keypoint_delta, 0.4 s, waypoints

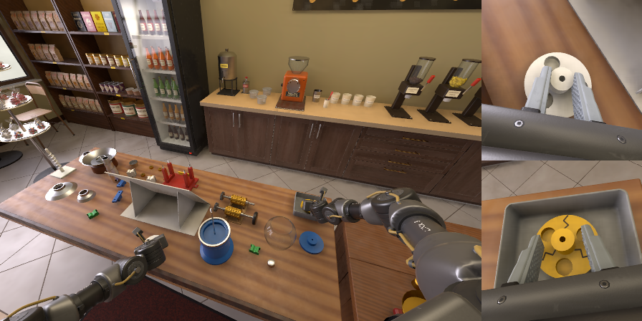R 365 774 645, 14 64 75, 98 0 -18, 48. L -385 775 431, -43 68 59, 81 0 58, 26. Base. Camera 816, 0 61 79, 100 0 0

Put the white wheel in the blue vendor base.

R476402471443525476525519486 L495393484527499503565499544 B500500500
